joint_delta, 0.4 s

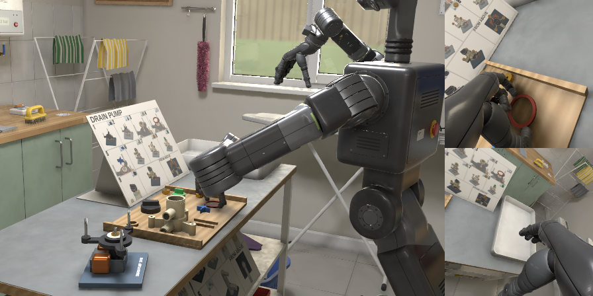R joints 96 51 -59 125 -102 106 -113, 393 -191 369, 0 0 -100, 100 0 0, 96, tips 15 -12 123, 21 106 124, 4 106 125, -13 107 122, -28 104 102. L joints 51 42 -75 109 31 -63 53, 458 119 14, 0 1 -100, -95 31 0, 38, tips 15 -10 115, 15 -84 115, 6 -44 74, -10 -40 66, -21 -40 59. Torso joints 368. Base. Camera -451 1282 539, 59 -77 -23, -79 -61 4

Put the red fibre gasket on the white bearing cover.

L494498498495493506501493t501495493i500505492m500500500r500500499l499500500 B500500500
